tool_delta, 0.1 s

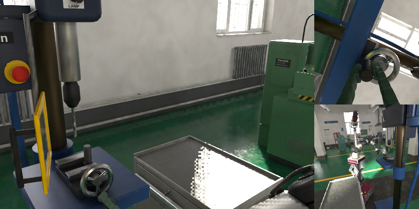R -130 471 642, -61 0 79, -46 -82 -35, 18. Camera 1612, 0 30 96, 100 0 0

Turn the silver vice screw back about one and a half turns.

R499499501499500504492
